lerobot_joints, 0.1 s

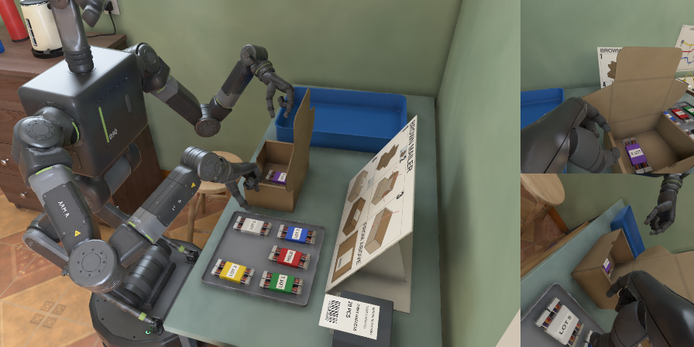R joints 62 36 -59 115 61 -65 -30, 474 -35 880, 46 -1 -89, 1 100 0, 41, tips 15 9 124, 15 85 125, 6 44 74, -10 40 66, -21 39 59. L joints 27 22 24 116 62 -97 21, 470 273 958, 10 -67 -74, -99 0 -14, 15, tips 15 -26 125, 15 -68 125, 6 -44 74, -10 -40 66, -21 -39 60. Torso joints 238. Base. Camera 770 -780 1617, -26 73 -63, 95 30 -5
{"right_j1.pos": 61.6, "right_j2.pos": 35.8, "right_j3.pos": -59.4, "right_j4.pos": 115.0, "right_j5.pos": 60.5, "right_j6.pos": -64.5, "right_j7.pos": -30.0, "right_grip.pos": 42, "right_thumb_x.pos": 15.2, "right_thumb_y.pos": 8.9, "right_thumb_z.pos": 124.2, "right_index_x.pos": 15.5, "right_index_y.pos": 85.2, "right_index_z.pos": 125.4, "right_middle_x.pos": 6.2, "right_middle_y.pos": 43.9, "right_middle_z.pos": 73.7, "right_ring_x.pos": -9.9, "right_ring_y.pos": 40.5, "right_ring_z.pos": 66.1, "right_little_x.pos": -21.5, "right_little_y.pos": 39.0, "right_little_z.pos": 59.5, "left_j1.pos": 27.4, "left_j2.pos": 21.8, "left_j3.pos": 23.8, "left_j4.pos": 116.4, "left_j5.pos": 62.1, "left_j6.pos": -97.3, "left_j7.pos": 21.2, "left_grip.pos": 16, "left_thumb_x.pos": 14.8, "left_thumb_y.pos": -25.6, "left_thumb_z.pos": 124.8, "left_index_x.pos": 15.2, "left_index_y.pos": -67.8, "left_index_z.pos": 125.5, "left_middle_x.pos": 6.3, "left_middle_y.pos": -43.5, "left_middle_z.pos": 74.2, "left_ring_x.pos": -9.9, "left_ring_y.pos": -40.4, "left_ring_z.pos": 65.9, "left_little_x.pos": -21.4, "left_little_y.pos": -39.3, "left_little_z.pos": 59.8, "t1.pos": 238.1, "forward.pos": 0.0, "left.pos": 0.0, "turn_left.pos": 0.0}

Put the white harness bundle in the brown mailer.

{"right_j1.pos": 58.4, "right_j2.pos": 41.3, "right_j3.pos": -60.0, "right_j4.pos": 116.9, "right_j5.pos": 61.1, "right_j6.pos": -60.9, "right_j7.pos": -32.1, "right_grip.pos": 42, "right_thumb_x.pos": 15.3, "right_thumb_y.pos": 8.5, "right_thumb_z.pos": 124.2, "right_index_x.pos": 15.6, "right_index_y.pos": 85.5, "right_index_z.pos": 125.4, "right_middle_x.pos": 6.2, "right_middle_y.pos": 43.9, "right_middle_z.pos": 73.8, "right_ring_x.pos": -10.1, "right_ring_y.pos": 40.1, "right_ring_z.pos": 65.4, "right_little_x.pos": -20.8, "right_little_y.pos": 39.1, "right_little_z.pos": 59.1, "left_j1.pos": 27.3, "left_j2.pos": 21.8, "left_j3.pos": 23.8, "left_j4.pos": 116.3, "left_j5.pos": 62.0, "left_j6.pos": -97.3, "left_j7.pos": 21.2, "left_grip.pos": 16, "left_thumb_x.pos": 14.7, "left_thumb_y.pos": -25.5, "left_thumb_z.pos": 124.8, "left_index_x.pos": 14.4, "left_index_y.pos": -67.9, "left_index_z.pos": 125.7, "left_middle_x.pos": 6.2, "left_middle_y.pos": -43.5, "left_middle_z.pos": 74.0, "left_ring_x.pos": -9.9, "left_ring_y.pos": -40.4, "left_ring_z.pos": 65.9, "left_little_x.pos": -21.1, "left_little_y.pos": -39.3, "left_little_z.pos": 59.9, "t1.pos": 238.5, "forward.pos": 0.0, "left.pos": 0.0, "turn_left.pos": 0.0}
